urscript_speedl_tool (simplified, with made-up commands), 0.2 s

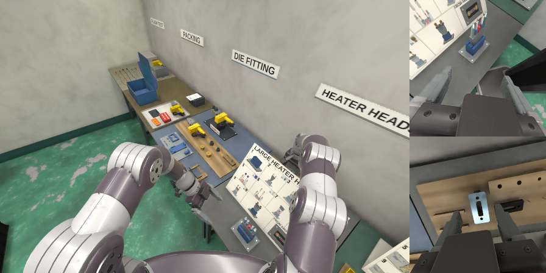R 455 741 531, 9 99 6, 57 0 -82, 64. L 36 677 290, 63 72 -30, -43 0 -90, 94. Base. Camera 828, 0 69 73, 100 0 0

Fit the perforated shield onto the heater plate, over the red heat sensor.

right: speedl(in_tool([0.000, -0.001, 0.007, 0.00, 0.00, 0.00]), a=5)
right: rq_move(83)
left: speedl(in_tool([0.000, 0.000, 0.000, 0.00, 0.00, 0.00]), a=5)
left: rq_move(0)
set_base([0.000, 0.000, 0.00])
